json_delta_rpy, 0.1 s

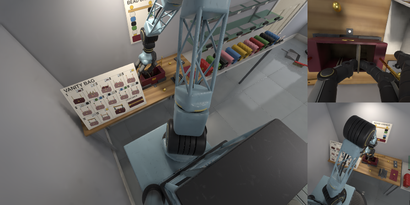R 612 -120 107, 0 9 -100, -1 100 9, 0, tips 0 -12 175, 30 95 176, 0 8 178, -30 95 176. Camera -1 170 799, 44 -25 -86, -49 -87 0

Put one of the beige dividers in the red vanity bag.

{"arm": {"position": {"x": 0.7, "y": -0.3, "z": -6.3}}}
